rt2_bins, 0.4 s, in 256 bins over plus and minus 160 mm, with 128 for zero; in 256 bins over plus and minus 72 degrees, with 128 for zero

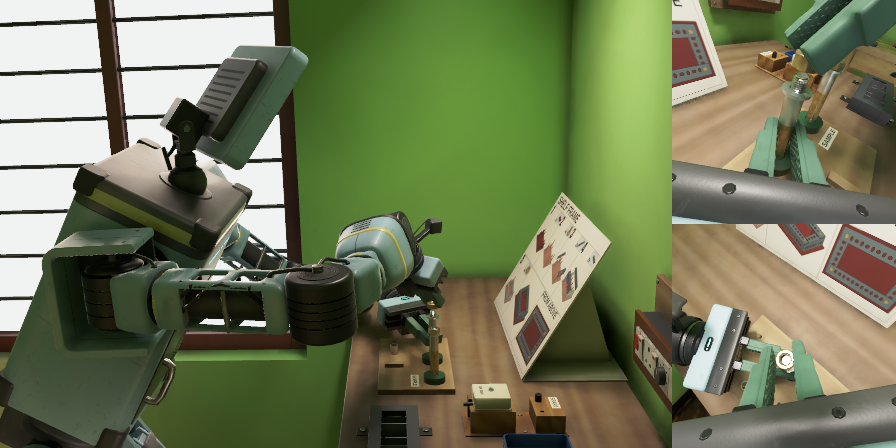R 558 62 141, 38 53 -76, 81 -59 -1, 18. L 555 68 60, 49 -84 -25, -86 -51 1, 15. Base. Camera 500 -1390 662, -8 97 -25, 100 7 -4

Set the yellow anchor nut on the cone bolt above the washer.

0 128 128 121 128 128 125 254 128 128 128 128 128 128 255 128 128 128
